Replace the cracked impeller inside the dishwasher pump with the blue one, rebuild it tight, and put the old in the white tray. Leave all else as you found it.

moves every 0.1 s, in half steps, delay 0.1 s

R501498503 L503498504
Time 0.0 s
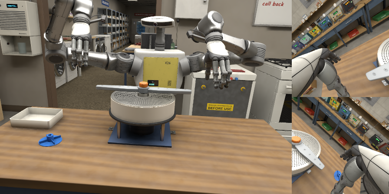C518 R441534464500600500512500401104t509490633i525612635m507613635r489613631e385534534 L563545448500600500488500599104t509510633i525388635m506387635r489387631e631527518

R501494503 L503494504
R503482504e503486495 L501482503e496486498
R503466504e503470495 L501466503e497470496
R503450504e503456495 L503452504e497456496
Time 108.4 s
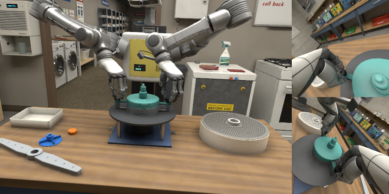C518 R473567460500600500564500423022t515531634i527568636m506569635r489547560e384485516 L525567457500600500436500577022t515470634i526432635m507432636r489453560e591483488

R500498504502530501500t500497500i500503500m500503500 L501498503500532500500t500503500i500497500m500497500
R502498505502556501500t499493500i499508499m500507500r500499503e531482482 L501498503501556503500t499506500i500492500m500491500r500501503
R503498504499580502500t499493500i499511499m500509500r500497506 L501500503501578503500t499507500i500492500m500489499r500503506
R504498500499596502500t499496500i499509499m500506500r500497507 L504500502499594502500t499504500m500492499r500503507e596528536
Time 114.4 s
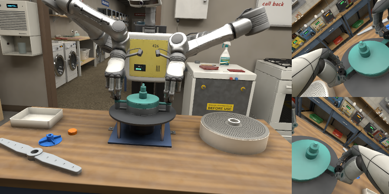C518 R473567460499600500504500400018t516533634i526567635m506567635r489547560e399476509 L525567457498600501497499600019t516468634i526433635m507433635r488454560e610489495

R499498502499402497500t500519494m500491496 L499498502500402496500t500481494
R499498502500422496500t500519494 L501498503500420496500t500481494
R502498501502442496500t500518494 L501498503500440496500t500481494i498509497
R502498501501462498500t499519494e476528504 L501498503499460497500t500481494m500508497
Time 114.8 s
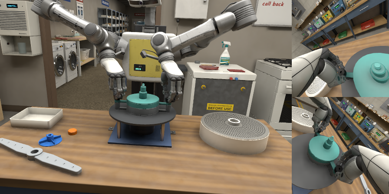C518 R473567460499600500558501419018t516533634i526568635m506567635r489547560e386484515 L525567457499600500442499582018t516468634i526433635m507433635r488454560e594485488

R502498501501480498500t499519494 L501498503499478497500t500481494
Rt499519494 Lt500481494
Rt499519494 L501498503t500481494m499508497
R501498503501500498500t499519494 Lt500481494
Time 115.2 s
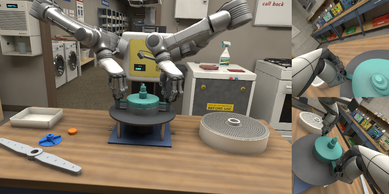C518 R473567460499600500566500424018t516533634i526567635m506567635r489547560e384485516 L525567457500600499435500576019t516468634i526433635m507433635r488454560e591484487

Rt499519494 Lt499481494
Rt499519494 Lt499481494
Rt499511497i499494498m500495498 Lt499490497i499506498m500505498
R501498503500502500500t500501500i500499500m500499500 Lt500499500i500501500m500501500
Rt500499500i500501500m500501500 L502498501500502500500t500501500i500499500m500499500
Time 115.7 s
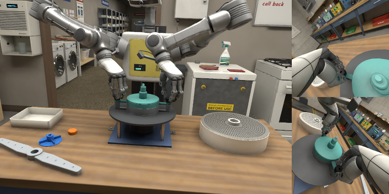C518 R473567460500600500565500424019t516532634i527568635m506568635r489547560e384486516 L525567457500600500435500576020t515469634i526433635m506433635r488454560e591484487

R501498503500504500500 L501498503500504500500
R501498503500512500500t500500499i500501500m500501500 L501498503500512500500t500500499i500499500m500499500
R501498503499522502500t500499500i500501500m500501500 L501498503500522500500t500501500i500499500m500499500
R503500504499540502500t499496500i500504500m500504500 L502498501500540500500t499504500i500496500m500495500e537506511
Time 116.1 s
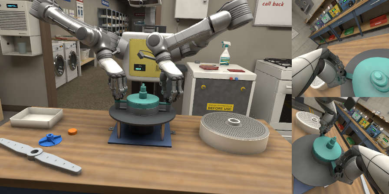C518 R472567460500600500559500419022t515531634i527570635m506569635r489547560e385483516 L525567457500600500441500581023t515470634i526431636m506431635r488454560e593485488

R503500504501566503500t499493500i499509500m500508500r500498505e538480476 L502498501501566503500t499507500i499490499m500490499r500502505
R503498504500586500500 L503500504501586503500t499506500i500492500m500491500
R504496502499600502500i499505500m501505500r500499506 L503500504499600502500t500503500m500495500r500500507e598530541
R504496502499608502500i500501500r500499506 L504500502499608502500r501501506
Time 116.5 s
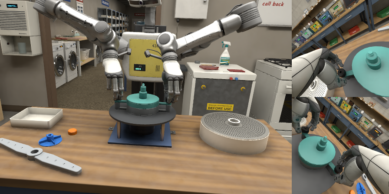C518 R472567460501600501507501400037t514524634i526578635m506577635r489545565e395478510 L525567457501600500493500600038t514476634i526422635m506421635r488455565e608488494

R504498502500612504500i500499500r500499505 L504498502501612503500m500501500r501501505
R502498501500610504500r500499504e610490447 L504498502501610503500r501501504e573512551
R501498503500602504500 L501498503501602503500
R498498504501594503500 L499496502501594503500r500500501e514472527
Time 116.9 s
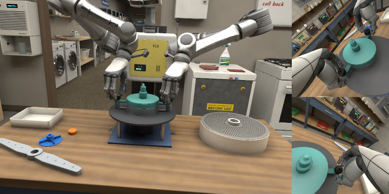C518 R473566460500600500436500423037t514524634i526578635m507578635r489544571e415476500 L526567457501600501565498576038t514476634i526422636m506422635r490456571e623490503

R498500504501584503500e574504471 L497494501501584503500e489454514
R498500504502576501500 L496494498498576504500
R501498503500572500500 L496496498499570502500e493516483
R499500502502574501500 L497498501500572500500e507572468
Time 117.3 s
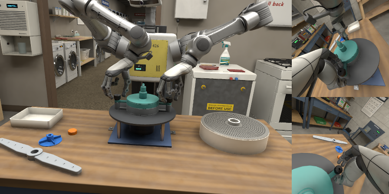C518 R473566460501600500405501470037t514524634i526577635m507578635r489544571e426477495 L526567456501600500595500531038t514476634i526422636m506422635r489456571e621485504

R500500500502586501500 L498500504502588501500
R500500500502598501500e527536477 L498498504502602501500
R497500501500606500500 L496496505502610501500
R496500505500610500500 L496496505503612499500
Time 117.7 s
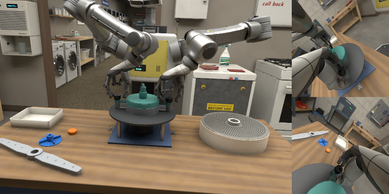C518 R473566460500600500407500536037t514524634i526577635m507578635r489544571e431484491 L526567456500600499594500465038t514476634i526422636m506422635r489456571e618501495

R496498505500612500500 L496496503501614498500e413550431
R496498503500612500500 L496498503501614498500e404534438
R497500501501610498500 L499498502501612498500e401518448
R496500503501606498500 L499500502500608496500e403506457
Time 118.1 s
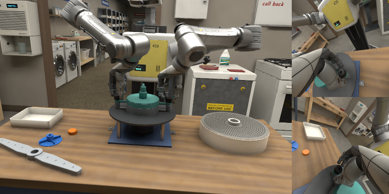C518 R473566460499600500452500588037t514524634i526577635m507578635r489544571e428489489 L525567457498600500549501413038t514476634i526422636m506422635r489456571e606507486

R496498503501588498500 L499498502500590496500
R496498503501566498500 L498498504500568496500
R501498503499544497500 L503498504499544497500e463502489
R501498503498526499500e487502505 L504500502499526497500
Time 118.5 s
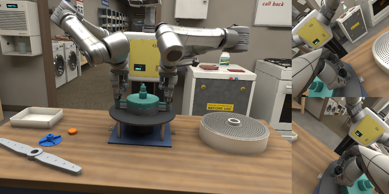C518 R473566460500600501508499600037t514524634i526577635m507578635r489544571e419493490 L525566457499600501492501400038t514476634i526422636m506422635r489456571e591509479

L504498502499512497500
L502498501
R499500502501500498500
hold
